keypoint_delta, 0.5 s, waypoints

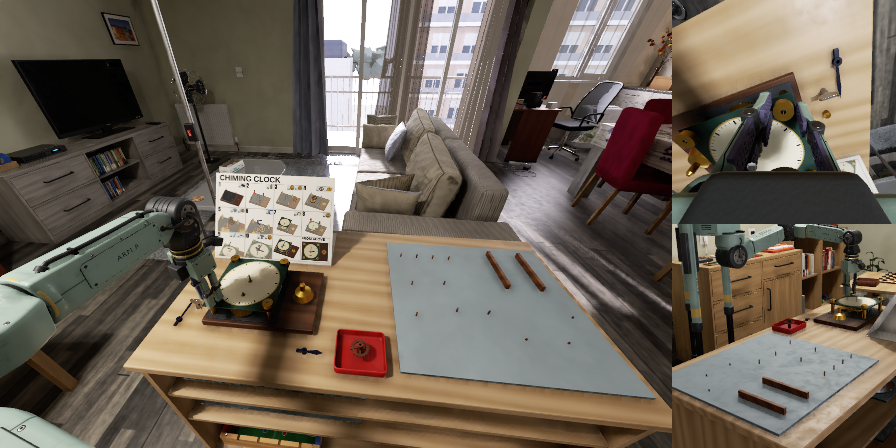R -330 510 431, 0 100 0, -90 0 43, 31. Base. Camera 604, 0 56 83, 100 0 0

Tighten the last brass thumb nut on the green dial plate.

R500499500467499486533499513 B500500500
